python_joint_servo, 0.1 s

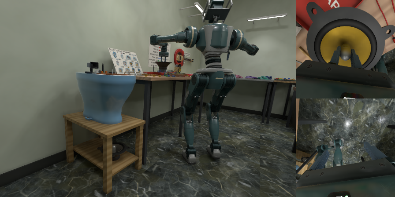R joints 58 66 -39 126 93 -115 55, 346 -295 1025, -1 0 -100, 0 -100 0, 110. L joints 78 69 -77 102 86 -93 27, 440 368 949, 0 0 -100, -10 -100 0, 30. Torso joints 391. Base. Camera -1329 684 846, 98 -9 -18, -8 -100 5
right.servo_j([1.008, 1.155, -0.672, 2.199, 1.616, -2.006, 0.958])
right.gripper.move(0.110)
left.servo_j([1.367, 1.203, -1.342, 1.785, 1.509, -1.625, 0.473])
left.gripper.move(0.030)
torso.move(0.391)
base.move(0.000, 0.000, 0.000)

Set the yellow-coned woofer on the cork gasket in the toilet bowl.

right.servo_j([1.005, 1.161, -0.669, 2.207, 1.620, -2.002, 0.961])
left.servo_j([1.377, 1.207, -1.334, 1.792, 1.516, -1.636, 0.476])
left.gripper.move(0.015)
base.move(-0.001, 0.002, 0.004)
